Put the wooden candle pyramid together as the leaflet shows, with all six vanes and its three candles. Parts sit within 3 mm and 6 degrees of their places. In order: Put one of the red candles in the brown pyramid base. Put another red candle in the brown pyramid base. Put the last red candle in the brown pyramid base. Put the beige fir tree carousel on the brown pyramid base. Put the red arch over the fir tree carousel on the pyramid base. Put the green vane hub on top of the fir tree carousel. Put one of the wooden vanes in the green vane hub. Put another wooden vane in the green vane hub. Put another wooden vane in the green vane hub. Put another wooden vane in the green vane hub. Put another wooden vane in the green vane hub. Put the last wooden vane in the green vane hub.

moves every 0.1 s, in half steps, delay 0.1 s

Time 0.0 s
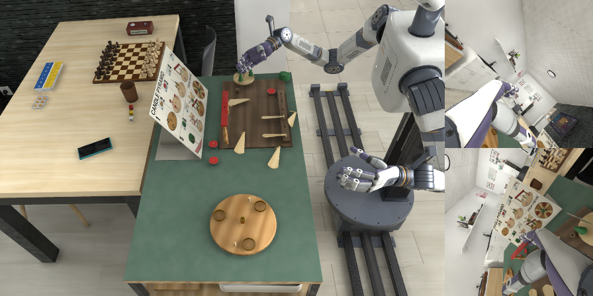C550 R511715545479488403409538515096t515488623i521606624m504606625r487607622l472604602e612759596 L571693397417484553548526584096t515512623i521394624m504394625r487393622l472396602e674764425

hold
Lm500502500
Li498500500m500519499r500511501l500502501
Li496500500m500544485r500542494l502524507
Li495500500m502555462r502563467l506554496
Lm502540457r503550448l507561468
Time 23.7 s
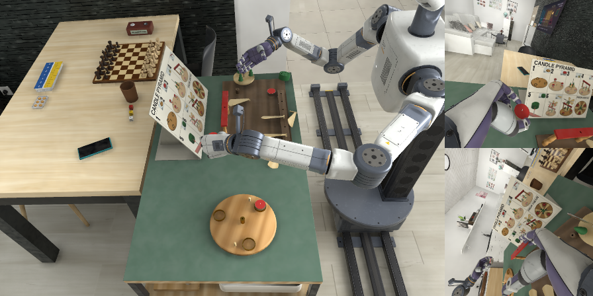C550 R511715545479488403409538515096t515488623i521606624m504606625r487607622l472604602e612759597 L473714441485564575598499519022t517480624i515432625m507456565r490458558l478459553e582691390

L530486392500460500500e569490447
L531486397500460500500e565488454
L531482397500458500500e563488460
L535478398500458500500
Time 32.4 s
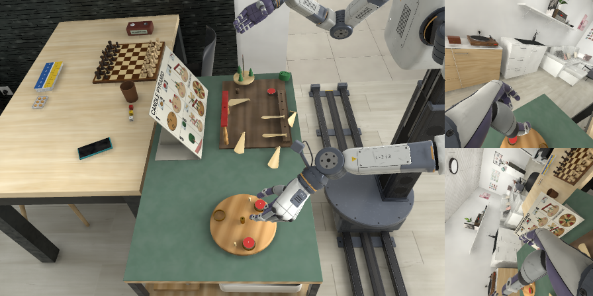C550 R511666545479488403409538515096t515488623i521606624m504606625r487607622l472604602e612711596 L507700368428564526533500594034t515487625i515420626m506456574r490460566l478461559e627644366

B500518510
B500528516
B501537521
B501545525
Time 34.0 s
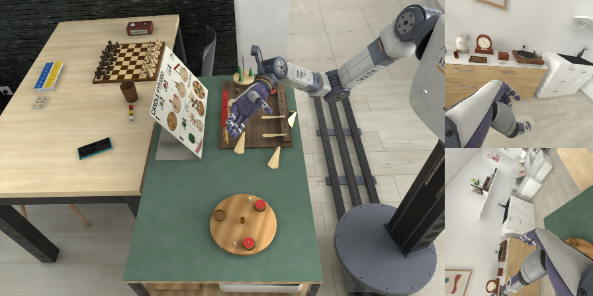C550 R504666410512488401409538485096t515488623i521606624m504606625r487607622l472604602e583711492 L557701241423564501501500600034t515487625i515420626m506456574r490460566l478461559e672644279

B510526517
B507518512
B503510506
hold
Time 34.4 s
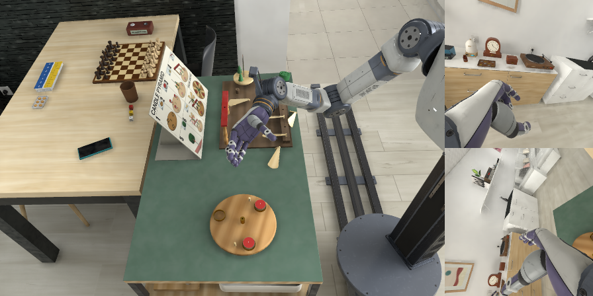C550 R504666389517488402410538480096t515488623i521606624m504606625r487607622l472604602e579711475 L567701223423564497496500600034t515487625i515420626m506456574r490460566l478461559e679644267

hold
hold
hold
hold
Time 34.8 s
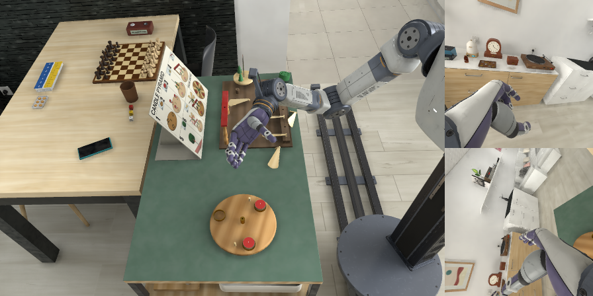C550 R504666389517488402410538479096t515488623i521606624m504606625r487607622l472604602e579711474 L568700223424564497496500600034t515487625i515420626m506456574r490460566l478461559e680644266

hold
Ri499500500m500493500r500499500
Ri497500500m500467494r500480501l501492504
Ri495500500m501445473r501448487l503463506
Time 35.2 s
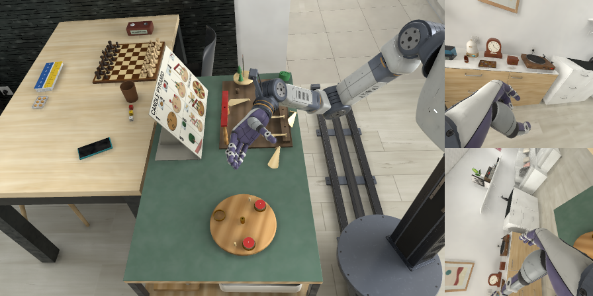C550 R504666388517488402410538479096t515488623i521606624m504605625r487606622l472604602e579711474 L568700222424564497496500600034t515487625i515420626m506456574r490460566l478461559e680644266

Ri495500500m502450457r502438457l507439486
Rm502473461r502459447l506447460
Rl505474456
Rm500498493r501499488
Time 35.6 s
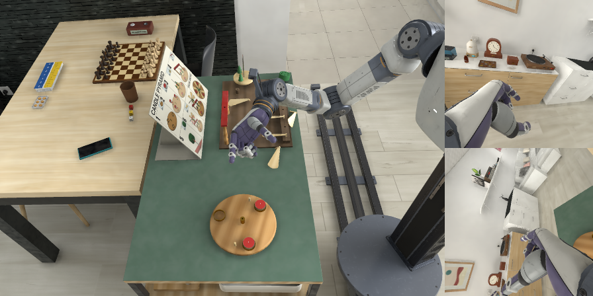C550 R504666388517488402410538479072t515488623i515605624m506545585r489541582l478542589e579711474 L568700222424564497496500600034t515487625i515420626m506456574r490460566l478461559e680644266

Rm500500495r500500498
Rr500500498
Rl500500498
Rr500500498
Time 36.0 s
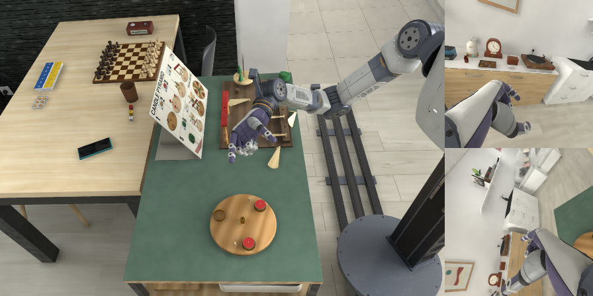C550 R504666389517488402410538479072t515488623i515605624m506544575r490540569l479538563e579711474 L568700222424564497496500600034t515487625i515420626m506456574r490460566l478461559e680644266

Rr500500498l500500498
hold
Rl500501499
hold
Rl500501499
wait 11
R508504531504504501500t500502501i500496501 L487494532502506501500t500498500i500502500
R517510565505510504500t500512502i500483502 L471490565504514499500t500488500i500512500
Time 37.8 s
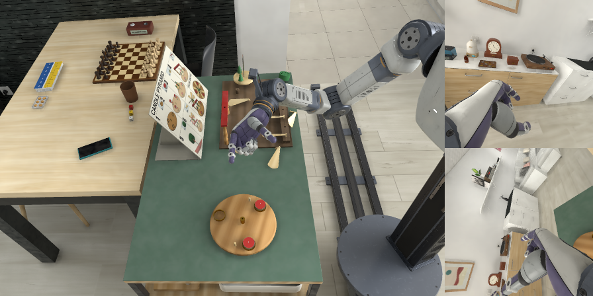C550 R504666388517488402410538479072t515488623i515605624m506544575r490540566l478539560e579711474 L568700222424564497496500600034t515487625i515420626m506456574r490460566l478461559e680644266

R525522594509514505500t500512501i500483501 L462492591506522500500
R528530606511516505500t500513500i500487500 L456498604508526500500t500488499i500513499
R530536606513518506500i500490500 L453506607511530499500t500488500i501514500
R531540604513520506500t500503498i500494500 L451510607511532499500t499489500i500511500
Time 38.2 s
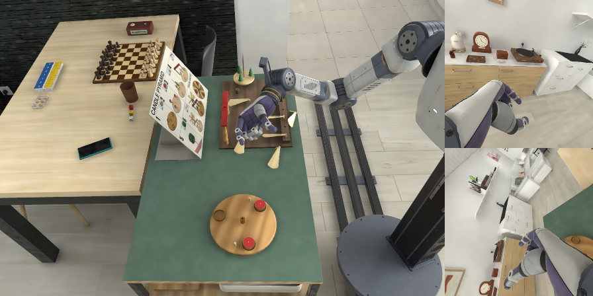C550 R509671407508495400407536491051t515500626i515587625m506544575r490540566l478539560e590712487 L560699241424564511510495599017t515476625i516432626m506456574r490460566l478461559e678644266

R530542602513522504500t500504498i500495500 L452512603511534499500t500494500i500506500
R531544604515522504500t500501500e597500540 L451514607511538497500t500495499i500502499e458500494
R531544604518524503500t500511500i501488499m500500498r500501499l501500499 L449514608512538495500t501496498i501505498
R530546602518524503500t500505500i500499500m500500499r500501500l501500500 L449514606512538495500t500498500i500501500
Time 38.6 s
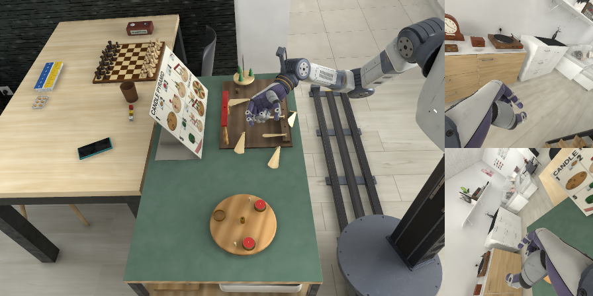C550 R515680430491506401406532510041t515506624i515581625m506544575r490540566l478539560e610712499 L550702265431564535535487593001t515465624i516442626m506456574r490460566l478461559e670646265

R530546602518526503500t500505500i500503500 L449520606512540493500i500499501
R530546602518526501500m500500501r500500501 L450520604512540493500e427496502
R528548601521528500500t500501500 L451520607512540493500e417486506
R528548601521528500500 L449520608510538493500
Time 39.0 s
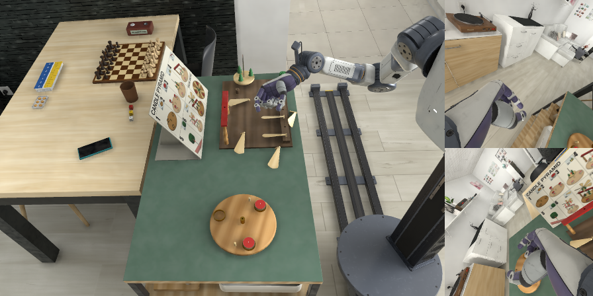C550 R521691452472519406410528532035t515512624i515580625m506544574r490540566l479539560e631710503 L539705289448562559559477577000t515463624i516443626m506456574r490460566l478461559e656646265

R528548599519528499500 L449522606508536492500
R528550599519528497500 L451526609507536490500
R529550597520528495500 L451528607507536491500
R527550597520528495500 L451528607507534491500
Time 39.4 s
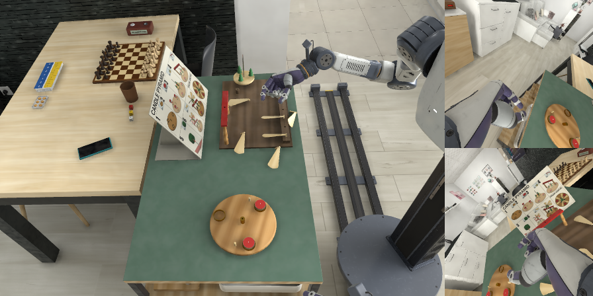C550 R526702475454533418419522555034t515513624i515581625m506544574r490540566l479539560e647708501 L529710314471560574576468556000t515463624i516443626m506456574r490460566l478461559e636645269

R526552599520528495500 L453534609505530491500e410538547
R527552597519528493500 L456538604504526493500e415538553
R525550596517528492500 L469536583504520495500
R525552596517526490500 L481534559501514496500
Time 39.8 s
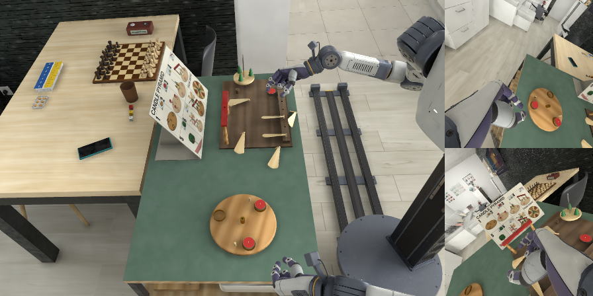C550 R531713497440547435433516573034t515513624i515581625m506544574r490540566l479539560e657706497 L519717337493558581585461535000t515463624i516443626m506456574r490460566l478461559e617653279

R525552594517526490500 L491520531501508498500
R525552594517526490500 L497506510
R523556596515526490500
R521554595515524492500
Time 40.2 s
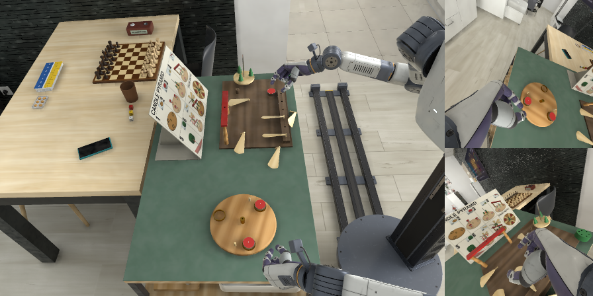C550 R537725519433558454450510586034t515513624i515581625m506544574r490540566l479539560e659707494 L517722345500557582586459529000t515463624i516443626m506456574r490460566l478461559e611658284

R519558595513522491500
R518560592511522489500
R516562592511522489500
R512560584509518490500
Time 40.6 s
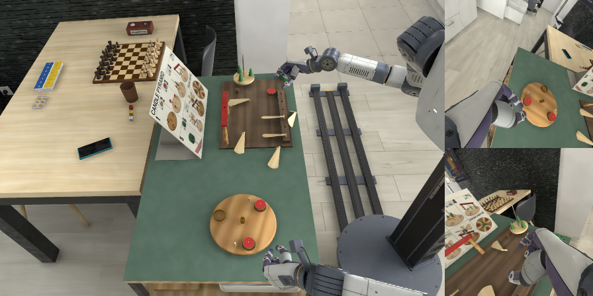C550 R541738541431567472466504594034t515513624i515581625m506544574r490540566l479539560e656709493 L517722345500557582586459529000t515463624i516443626m506456574r490460566l478461559e611658284

R506556568508514492500
R498546545505510495500
R495528524
hold
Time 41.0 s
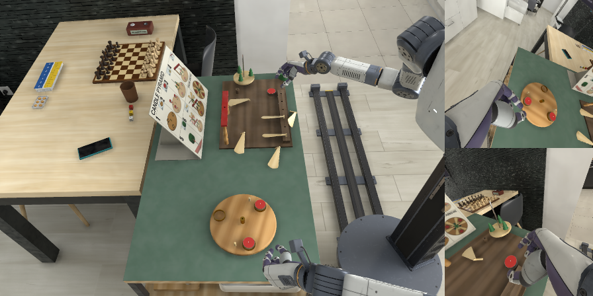C550 R542751556433572483476500597034t515513624i515581625m506544574r490540566l479539560e650711494 L517722345500557582586459529000t515463624i516443626m506456574r490460566l478461559e611658284

hold
R501498498500502500500
hold
R500500500
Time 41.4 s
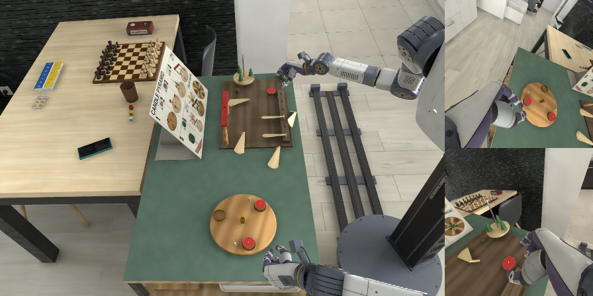C550 R542752557433572484477500597034t515513624i515581625m506544574r490540566l479539560e648712494 L517722345500557582587459529000t515463624i516443626m506456574r490460566l478461559e611658284

hold
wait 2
R499500502
hold
hold
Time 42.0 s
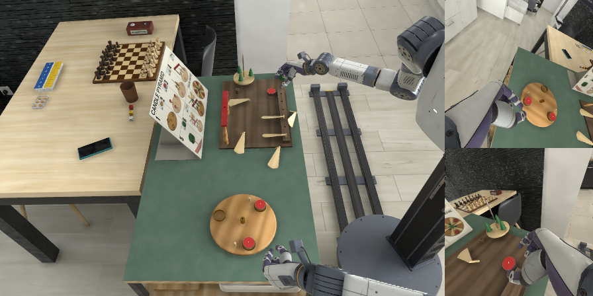C550 R542752557433572484477500597034t515513624i515581625m506544574r490540566l479539560e648712494 L517722345500557582586459529000t515463624i516443626m506456574r490460566l478461559e611658284

hold
R491512495503508490500
R481524493503516480500
R474528491504520478500
R474530491504520478500
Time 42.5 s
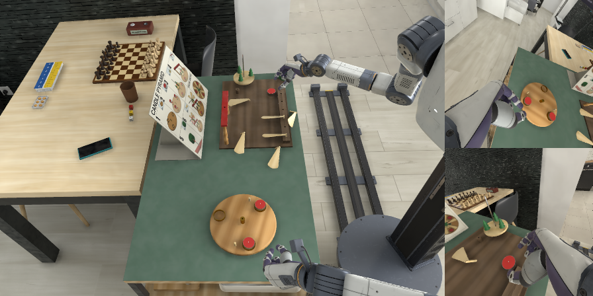C550 R540754557437577488482500598034t515513624i515581625m506544574r490540566l479539560e643716489 L517722345499557582587459529000t515463624i516443626m506456574r490460566l478461559e611658284

R479530494503514482500
R482528497501508488500
R486526498
R488522499501502498500 L500500500
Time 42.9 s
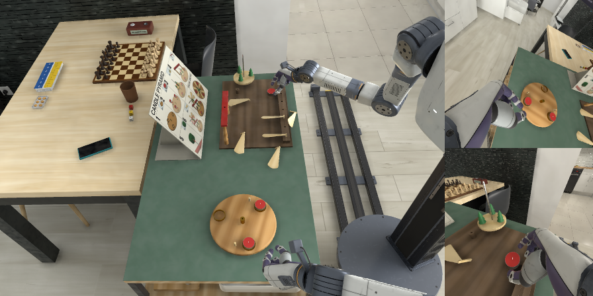C550 R536761556446584496493500600034t515513624i515581625m506544574r490540566l479539560e631721483 L517722345500557582586459529000t515463624i516443626m506456574r490460566l478461559e611658284

R494512498
R498504499
hold
hold
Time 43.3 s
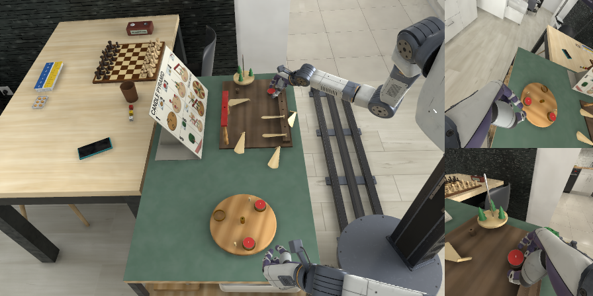C550 R534764555447585497494500600034t515513624i515581625m506544574r490540566l479539560e628721482 L517722345500557582586459529000t515463624i516443626m506456574r490460566l478461559e611658284

Rt500505500i500495500
hold
Rt500505500i500495500
Rt500504500i500496500
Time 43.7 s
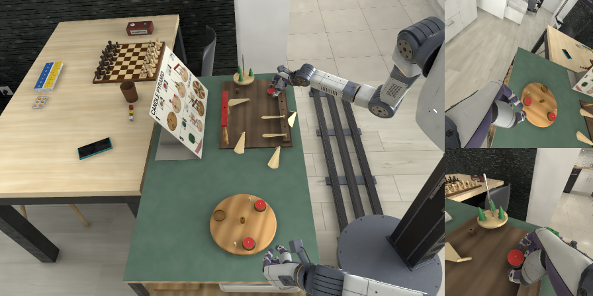C550 R534764555447585497494500600029t515516624i515577625m506544574r490540566l479539560e628721482 L517722345500557582586459529000t515463624i516443626m506456574r490460566l478461559e611658284

Rt500504500i500496500
Rt500504500i500496500
Rt500504500i500496500
Rt500504500i500496500
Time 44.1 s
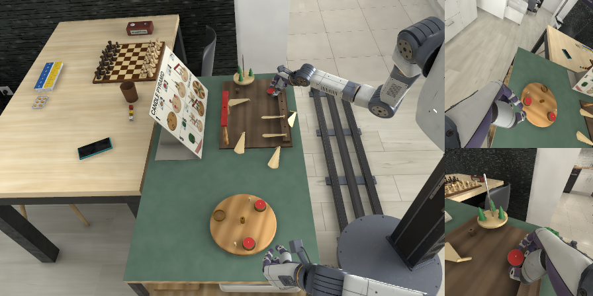C550 R534764555447585497494500600022t515521624i515572625m506544574r490540566l479539560e628721482 L517722345500557582586459529000t515463624i516443626m506456574r490460566l478461559e611658284

Rt500502500i500498500
Rt500507499i500493499m500500498r500500498l500500498
Rt500513497i501487497m500500497r500500497l500500497
Rt501514497i502486497m500500497r500500497
Rt501515496i502485496m500500497r500500497l501500497
Rt501515497m500500497r500500497
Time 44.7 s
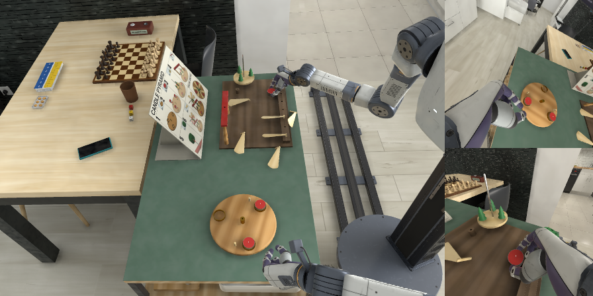C550 R534764555447585497494500600019t515523624i516571625m506544571r490540563l479539557e628721482 L517722345500557582586459529000t515463624i516443626m506456574r490460566l478461559e611658284

Rm500500497r500500497l501501498
Rm500500497r500500497l500500498
hold
R500496500m500500497r500501497l500500498
R500482500e506496508
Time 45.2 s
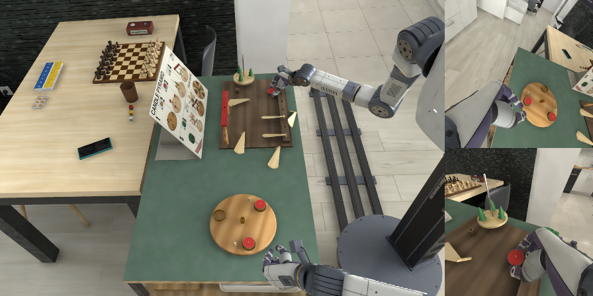C550 R534764555447585497494500600019t515523624i515570625m506544567r490540559l479539554e628721482 L517722345500557582586459529000t515463624i516443626m506456574r490460566l478461559e611658284

R499466496m500500497l500501498e509494511
R493460481500494500500e510496507
R482464460500486500500m500501498r499501499l500501499
R473470432500476500500
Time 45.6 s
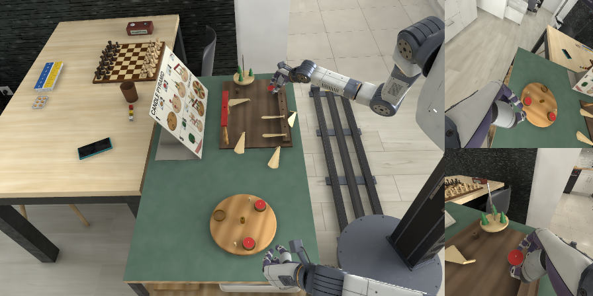C550 R534758554447585496492500600019t515523624i515570625m506544564r490541557l478540552e630720483 L517722345500557582587459529000t515463624i516443626m506456574r490460566l478461559e611658284

R465474411500468500500
R460478399500462500500r500502499l500501499
R458484397498458499500
R456488396498454499500
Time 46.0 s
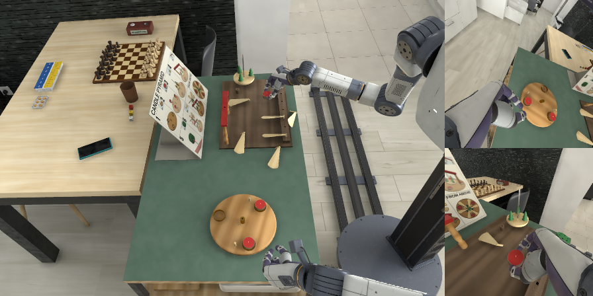C550 R527752535449585485470499596020t515523624i515570625m506545563r490542556l478541551e634720483 L517722345500557582586459529000t515463624i516443626m506456574r490460566l478461559e611658284

R456488396500452500500e504484537
R456490396500450500500
R457492394498448501500
R455494394498448501500
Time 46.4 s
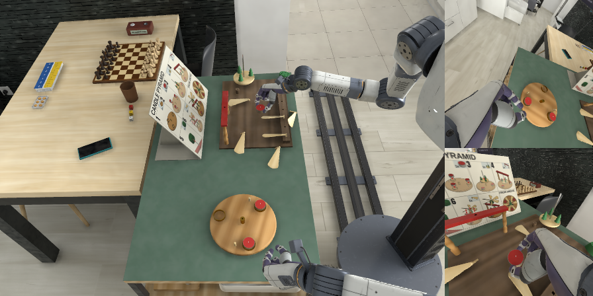C550 R518750512458585469439500579020t515523624i515570625m506545563r490543556l478542550e634717490 L517722345500557582587459529000t515463624i516443626m506456574r490460566l478461559e611658284

R454494396500450500500
R453494393500450500500
R453496393500452500500
R453496393498456499500
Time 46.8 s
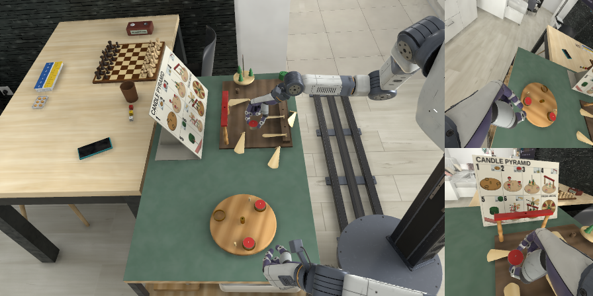C550 R509748488473585455414500551020t515523624i515570625m506545563r490543556l478542550e626714498 L517722345500557582586459529000t515463624i516443626m506456574r490460566l478461559e611658284

R454496391498458499500
R454498391500464500500
R453500393499470502500
R456500392499480502500
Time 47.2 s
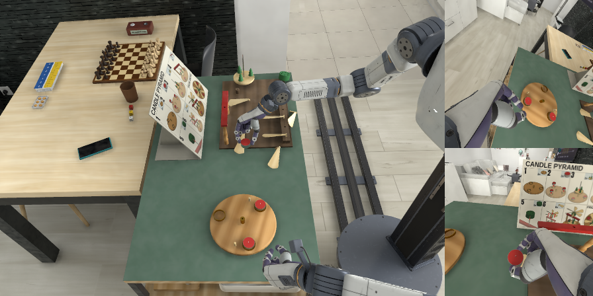C550 R500748464488585449403500523020t515523624i515570625m506545563r490543556l478542550e611712499 L517722345500557582586459529000t515463624i516443626m506456574r490460566l478461559e611658284

R456500390500486500500
R456502390
R457504394500498500500
R458506391
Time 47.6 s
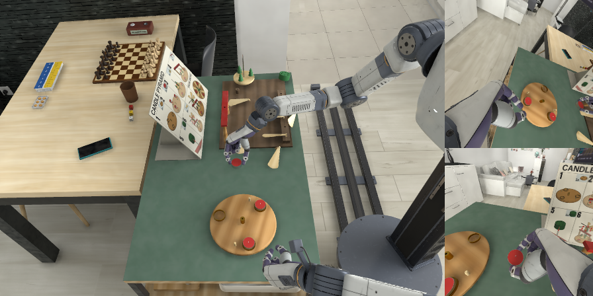C550 R490748440494585448401500511020t515523624i515570625m506545563r490543556l478542550e596715487 L517722345500557582586459529000t515463624i516443626m506456574r490460566l478461559e611658284

R459506393
R460510391
R461514396t502515497
R465518409
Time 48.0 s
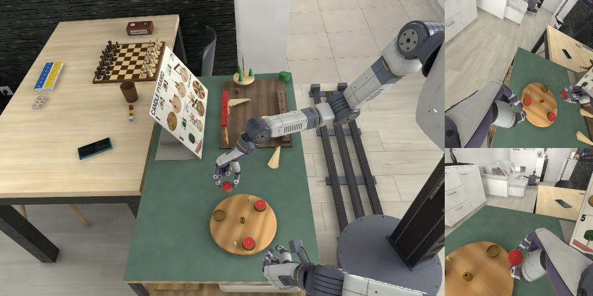C550 R481750416495585447401500510020t515523624i515570625m506545563r490543556l478542550e586716469 L517722345500557582586459529000t515463624i516443626m506456574r490460566l478461559e611658284

R471524425e465486449
R482530453e473486478
R491532479e486492492
R498520493
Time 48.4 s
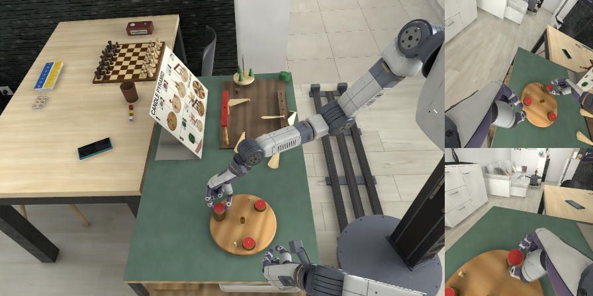C550 R475755400495585448401500510020t516523624i515570625m506545563r490543556l478542550e578713457 L517722345500557582586459529000t515463624i516443626m506456574r490460566l478461559e611658284

R501506498
hold
hold
R502510501
R502518501
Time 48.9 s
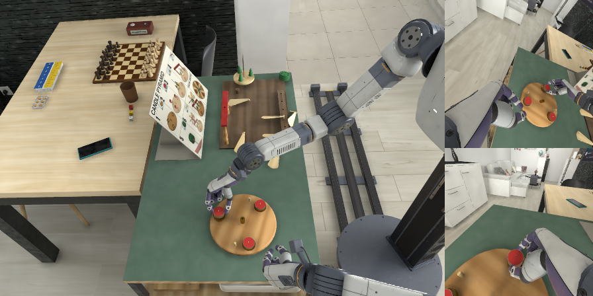C550 R475758399494585448401500511020t516523624i515570625m506545563r490543556l478542550e577712457 L517722345500557582587459529000t515463624i516443626m506456574r490460566l478461559e611658284

R502518501
R500514500
hold
hold
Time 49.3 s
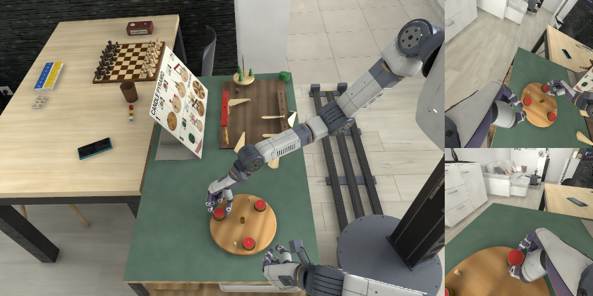C550 R475761399494585448401500511019t516523625i515570625m506545563r490543556l478542550e577713456 L517722345500557582586459529000t515463624i516443626m506456574r490460566l478461559e611658284

R502502501
hold
Rt500511498i501489498
R500500500t500504499i500496499
